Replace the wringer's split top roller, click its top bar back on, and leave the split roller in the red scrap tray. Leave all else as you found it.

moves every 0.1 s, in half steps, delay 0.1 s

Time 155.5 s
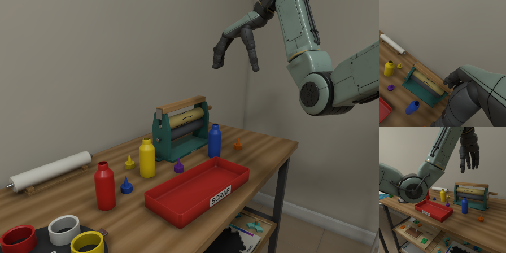C519 R537518466500600500419500558115t519487648i527625649m505626650r484626645e580527401

hold
B505500500
B516500500
B527500500
B531500500
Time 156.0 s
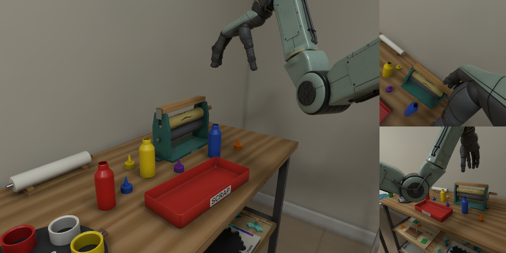C519 R534517468499600500419499558115t519487648i527625649m505626650r484626645e577527402

B525500501
hold
hold
hold
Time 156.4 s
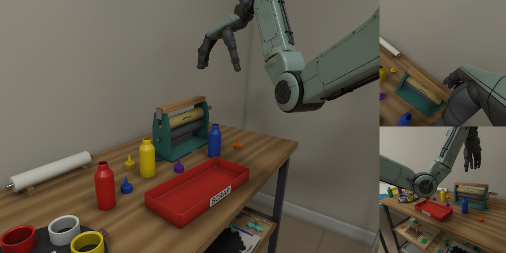C519 R525519474501600499419501558115t519487648i527625649m505626650r484626645e569527408

hold
hold
hold
hold
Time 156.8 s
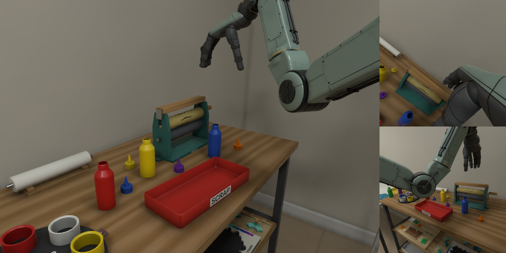C519 R526518473500600500419500558115t519487648i527625649m505626650r484626645e569527408

hold
hold
hold
R496504502504500505500t500502501i500498501m500498500r500498500
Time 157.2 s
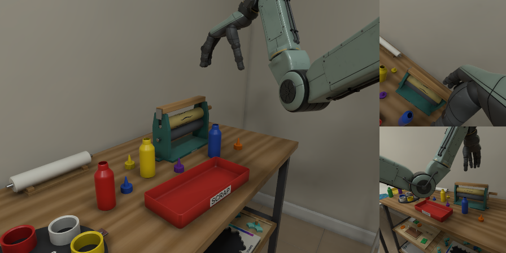C519 R527517473500600500419500558115t519487648i527625649m505626650r484626645e569527408

R494504503507500511500t500505501i500495501m500494500r500495500
R484510504512500516500t500508501i500492501m500491500r500492500
R466518511514502520500t500510500i500491500m500490500r500490500
R448530518517502523500t500510500i500490500m500490500r500489500
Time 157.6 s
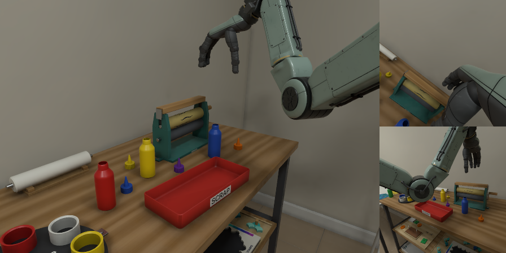C519 R524519475491599507419489558104t520494649i527617650m505618650r484619645e571531405

R434536522517502526500t500510500i500490500m500490500r500489500
R425540526516502521500t500510500i500490500m500490500r500490500
R421540529513502517500t500511500i500490500m500489500r500490500
R428536528511502513500t500511500i500490500m500489500r500490500
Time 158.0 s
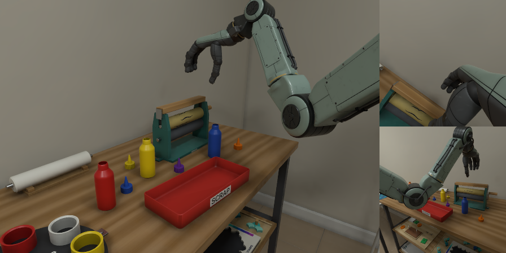C519 R508527480475595518423469557078t520508649i527604650m505605650r484605645e569539398

R439532522510502510500t500510500i500496500m500497500r500495500
R453524517508502509500t500498500i500501500m500499500r500499500
R470516513507502508500t500499500i500499500m500498500r500498500
R485508505t500504500i500496500m500498500r500498500
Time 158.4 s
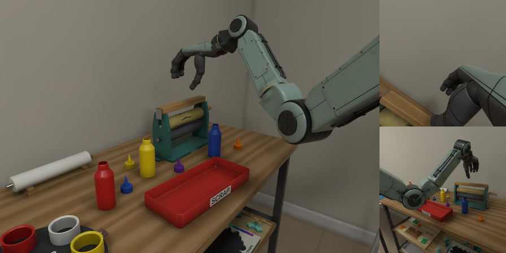C519 R496533485468592524427460556065t520515649i527599650m505598650r484598645e566541394

R496502500t501522497i500488498m500495499
Rt500501500i500499500m500499500
Ri500503500
hold
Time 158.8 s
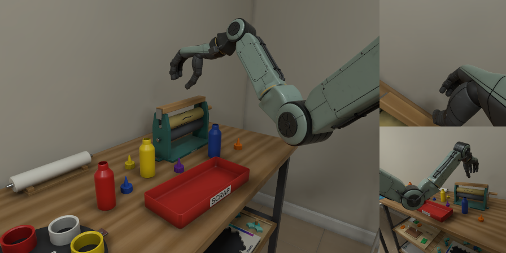C519 R494533486467591525428459555051t520524648i527593650m505595650r484596645e565542393

Rt500501500i500497500m500498500r500498500
R500506500496500495500t500505500i500495500m500495500r500495500
R497514501492500491500i500495500m500495500r500495500
R497522501488500484500t500504500i500498500m500499500r500496500
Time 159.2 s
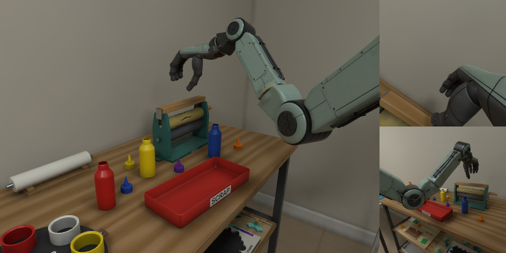C519 R495535486469592523427462556051t520521649i527591650m505592650r484593645e565542393

R497528501484500479500t501511498i500494499m500497499
R495532501483500477500t500501500i500499500m500499500
R495532501483500477500t499497500i500501500
R496532500483500477500t499494501
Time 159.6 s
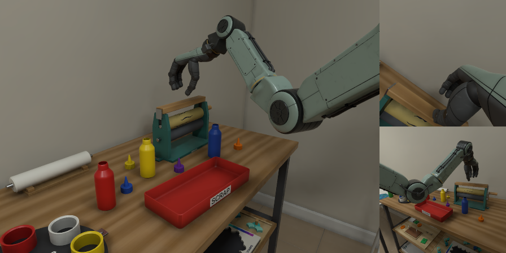C519 R494542485484598512422480559042t520527648i527588650m505590649r484590646e561536397

R497534501482500478500t500499500i500499500m500499500r500498500
R497538501487500483500t500503500
R497540501493500489500t501508499i500496500m500498500
R500536500t500501500i500500501m500499500
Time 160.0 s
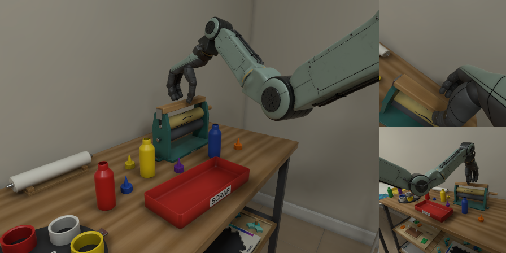C519 R494550485499600501420499561044t520525648i527587650m505589650r484589645e557530401

R501528498t500497500i500501500
R501516498500500500500
hold
hold
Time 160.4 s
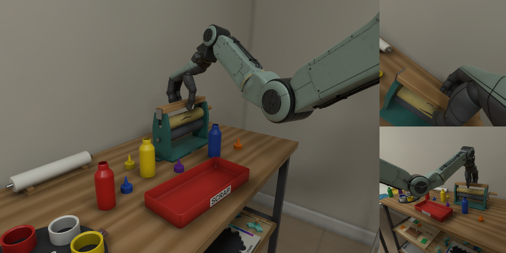C519 R494555485500600500420500561044t520524648i527588650m505588650r484589645e556531400

Rt500501500i500499500m500499500r500498500
Rt500504500i500496500m500495500r500495500
Ri500496500r500495500
Rt500504500i500496500m500495500r500495500
Rt500503500i500496500m500495500r500495500
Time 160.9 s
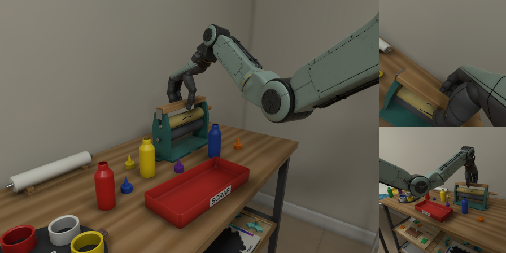C519 R494555485500600500420500561038t520527648i527584650m505584650r484584645e556531400

Rt500503500i500496500m500495500r500495500
Rt500498500i500496500m500495500r500495500
Ri500496500m500501500r500499500
Ri500495500m500501500
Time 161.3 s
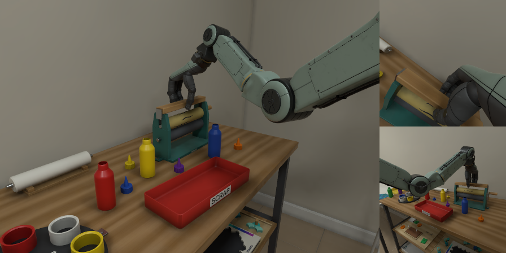C519 R494555485500600500420500560032t520528649i527580650m505579650r484579646e556531400

Rt500509499i500496499m500497499r500498499
Rt502527493i500487496m500491497r500496499
Rt504541485i499478492m500487495r500494498
R502500501t505543482i499476490m500486494r500493498
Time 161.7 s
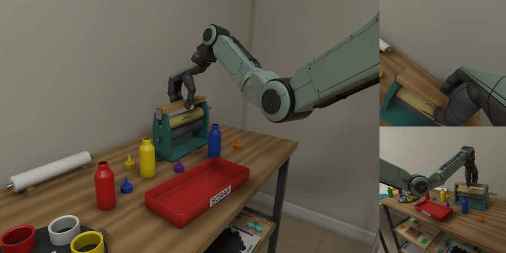C519 R494555485500600500420500560029t520530648i527578650m505579650r484579645e556531400

Rt505544482i499474490m501485494
Rr501493498
Rm501485495
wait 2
R502494501
R502488501
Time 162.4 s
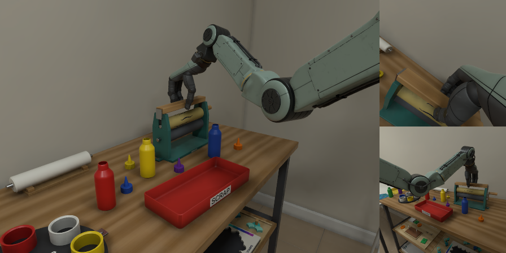C519 R494555485500600499420501560027t519531648i526578650m505578650r484578645e556530400

R502482501
R502476501
R502472501
R502476501
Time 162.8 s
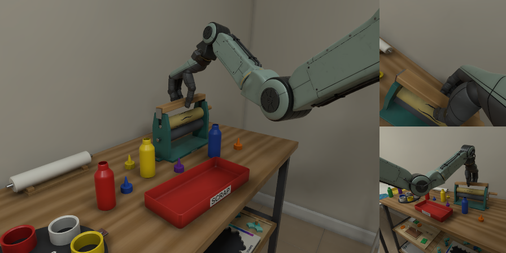C519 R494552485500600499420501560027t520531648i525577650m505578650r484577645e556530400

R500484500
R500488500
hold
R501494498
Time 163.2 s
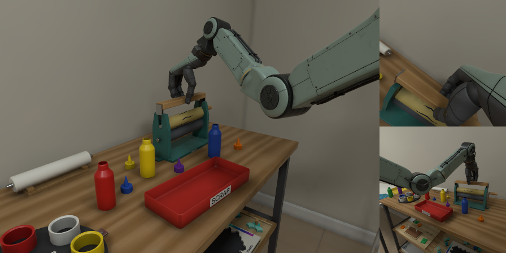C519 R494549485500600500420500560027t520531648i525577649m505578650r484578645e556529401

hold
R500498500
R500500500
R500508500
R501518498t503534489i501481494m501489496r500495499
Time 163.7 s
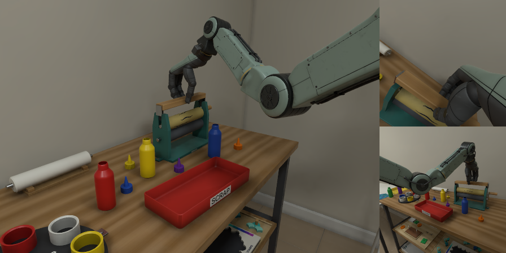C519 R494549485500600500420500560027t520531648i525577649m505578650r484578645e556528401

R501516498t501512497i501493498m500496498r500498500
R500506500t500499500i500501500m499500500r500501500
Rm500501500
Ri499501500r500501500
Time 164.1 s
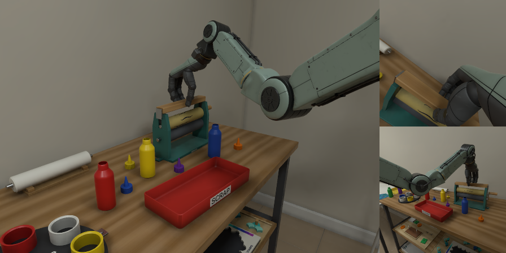C519 R494552485500600500420500560031t520528649i525579650m505579650r484579646e556529401

Rt500500499i500501500m500501500r500501500
Rt500498500i500503500m500503500r500503500
Rt500496500i501506500m500507500r500506500
Rt500497500i501505500m500506499r500506500
Rt500499500i502503500m500503499
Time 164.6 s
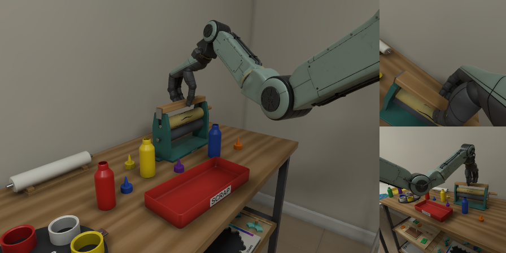C519 R494552485500600500420500560037t519526648i525583650m505583650r484582646e556529401

Rt500501500
Rt500502500
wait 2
R500508500
R500514500t500501500i500499500m500499500r500498500
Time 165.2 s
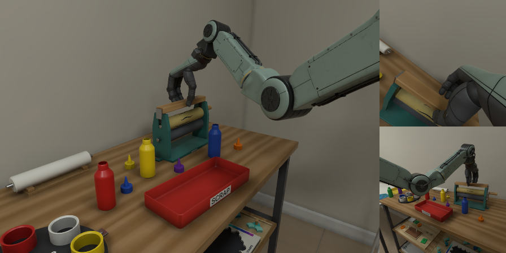C519 R494552485500600500420500561040t519527648i527585650m505586649r484586646e556529401

R500512500t500504500i500495500m500496500r500495500
Rr500495500
Rt500499500i500495500m500496500r500495500
Ri500495500m500496500r500495500
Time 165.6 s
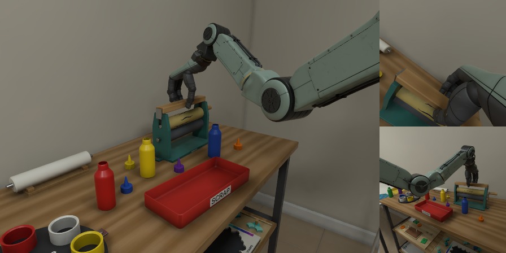C519 R494554485500600500420500561034t520529648i527581650m505583649r484582646e556530400

Ri500495500m500496500r500495500
Ri500501500m500496500r500494500
R501500498m500496500r500500499
Rt500501500i500499500m500501500r500498499
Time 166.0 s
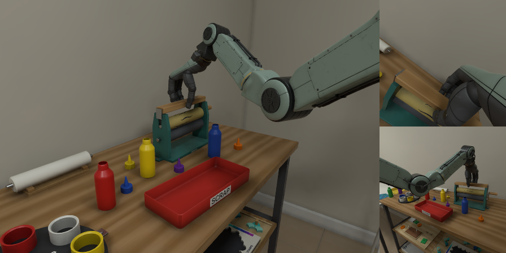C519 R494554485500600500420500560033t519526648i527578650m505578650r484577646e556530400

Rt501511498i500492498m500498499r500497499
Rt502521496i500486497m500495498r500497499
Rt502528492i500484495m501492497r501495499
hold
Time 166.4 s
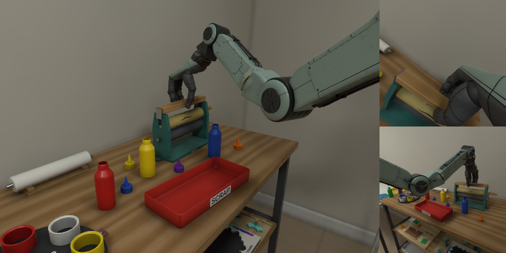C519 R494554485500600500420500560029t520529648i527577650m505578649r484577646e556530400

Rt502527492i499483494m500491497
Rm500491497
Rr500494498
hold
R501496498
R501480498
R501462498
R501448498
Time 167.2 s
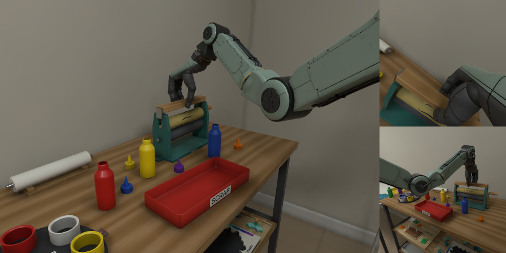C519 R494553485500600499420501560028t520529648i527576650m505577649r484577646e556530401

R503448499
R508458498
R516472496
R535484492
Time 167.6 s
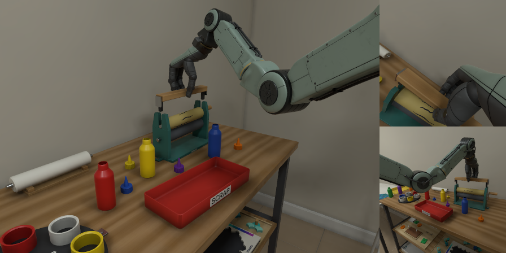C519 R495543485500600500420500560028t521529648i527576650m505576649r484576645e555526403

R554496487
R574510480
R590518476
R597528475
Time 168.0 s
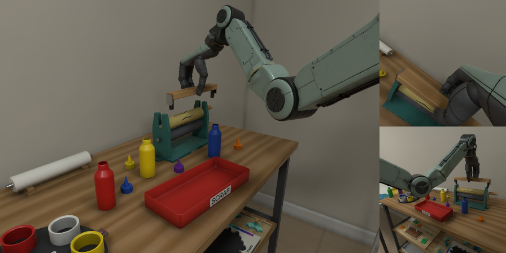C519 R506542482500600500420500561028t521529648i527576650m505576649r484576645e561532401

R600534474
R598538473
R598540473
R597542475
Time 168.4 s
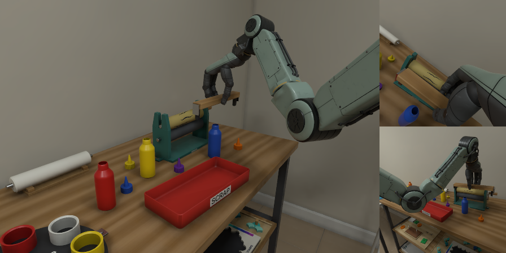C519 R528549477500600500421499561028t521529648i527576650m505576649r484575645e574543395

R597546475t500528492i500484495m500493498r500497499
R595550476
R592554477
R586558478
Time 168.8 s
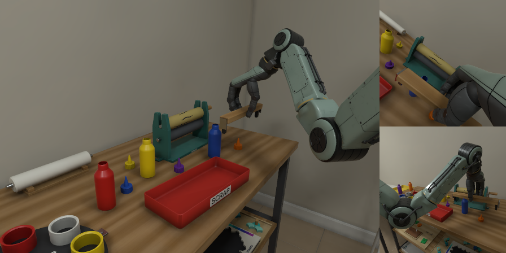C519 R549559471500600500420500561028t520529648i527577650m505576650r484576645e585551387

R579560479
R563562483
R542558487
R522550494
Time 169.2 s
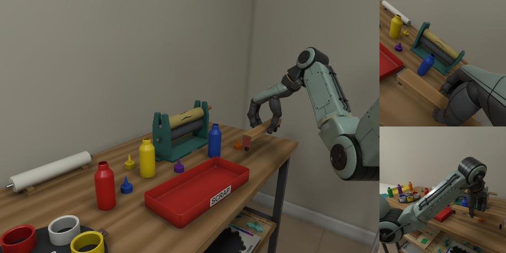C519 R566572467500600500420500560028t520529648i527577650m505576650r484576645e593558378

R508538498
R500520500
hold
hold
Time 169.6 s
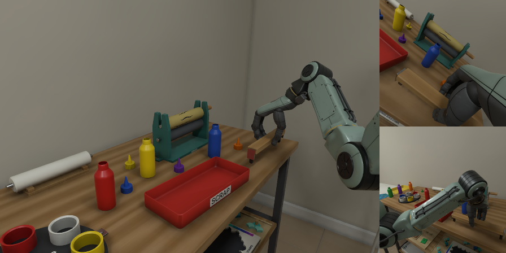C519 R569581466500600499420500560028t520529648i527577650m505576650r484576645e594560374

Rt499528492
hold
hold
R500506500
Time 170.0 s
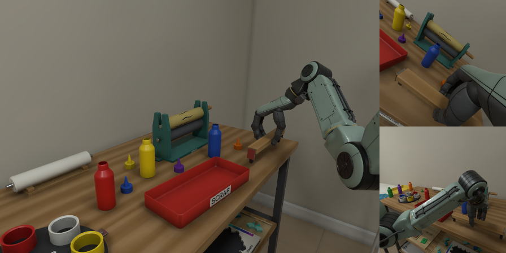C519 R569581466500600500420500560028t520529648i527577650m505577650r483576645e594560374

R500514500
R500518500497500501500
R500518500
R499516502498500499500
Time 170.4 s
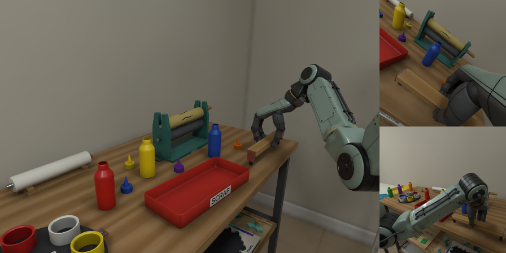C519 R569583466500600499420501561028t520529648i527577650m505577650r483576645e594560374

R499514502
R500508500
hold
hold
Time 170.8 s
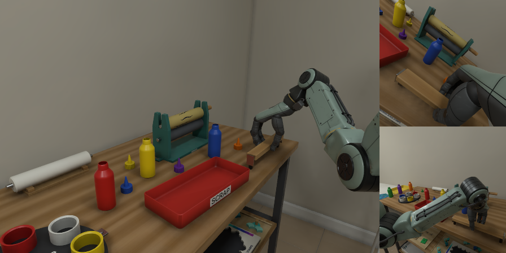C519 R569586466500600498420501561028t520529648i527577650m505577650r483576645e594560373

hold
R498502499499500502500t499521495i500488497m501494498r501497499
Rt499507498i500496499m500498499r500499500
Rt500499500i500501500m500501500r500501500
hold
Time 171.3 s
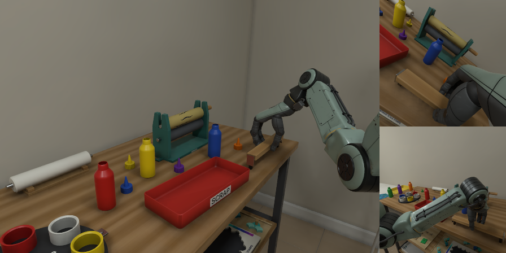C519 R569586466500600498420501561029t520529649i527577650m505577650r484576645e594560373

Ri500501500m500501500r500501500
Rt500500499i500501500m500501500r500501500
R500500500t500498500i500503500m500503500r500503500
Rt500496500i500504500m500504500r500504500
Rt500497500
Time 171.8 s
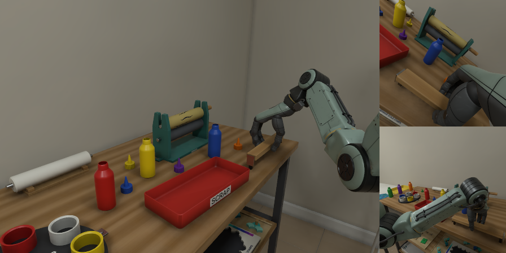C519 R569587466500600498420501561035t520526648i527580650m505580650r484579645e594561373

Rt500501500i500503500m500504500r500505500
Rt500503500
Rt500504500
hold
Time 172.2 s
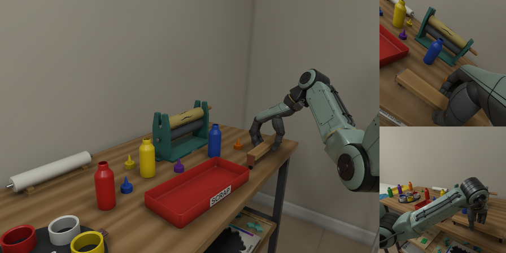C519 R569587466500600498420501561039t520526648i527584650m505584650r484585645e594560373

hold
hold
R500480500t500499500i500501500m500501500r500501500
R500460500t500496500i500505500m500504500r500505500
